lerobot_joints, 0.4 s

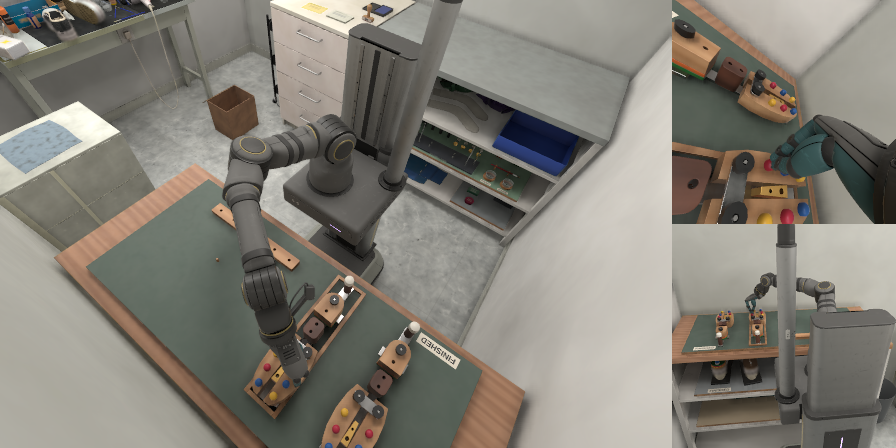R joints 19 74 85 76 -70 53 -5, 550 287 82, -1 0 -100, 50 87 -1, 0, tips 11 35 104, 18 40 105, 4 41 105. Torso joints 523. Base. Camera 630 386 773, -49 -30 -82, -59 80 7
{"j1.pos": 19.3, "j2.pos": 73.9, "j3.pos": 85.2, "j4.pos": 76.1, "j5.pos": -69.9, "j6.pos": 52.7, "j7.pos": -5.3, "grip.pos": 0, "thumb_x.pos": 11.3, "thumb_y.pos": 35.1, "thumb_z.pos": 104.3, "index_x.pos": 17.9, "index_y.pos": 40.4, "index_z.pos": 104.9, "middle_x.pos": 3.7, "middle_y.pos": 40.9, "middle_z.pos": 104.5, "t1.pos": 523.1, "forward.pos": 0.0, "left.pos": 0.0, "turn_left.pos": 0.0}

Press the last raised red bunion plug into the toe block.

{"j1.pos": 19.2, "j2.pos": 74.9, "j3.pos": 83.6, "j4.pos": 76.9, "j5.pos": -70.7, "j6.pos": 50.7, "j7.pos": -4.9, "grip.pos": 0, "thumb_x.pos": 12.3, "thumb_y.pos": 39.6, "thumb_z.pos": 102.3, "index_x.pos": 18.3, "index_y.pos": 39.2, "index_z.pos": 103.8, "middle_x.pos": 3.5, "middle_y.pos": 40.1, "middle_z.pos": 104.4, "t1.pos": 523.1, "forward.pos": -0.1, "left.pos": 0.0, "turn_left.pos": 0.0}
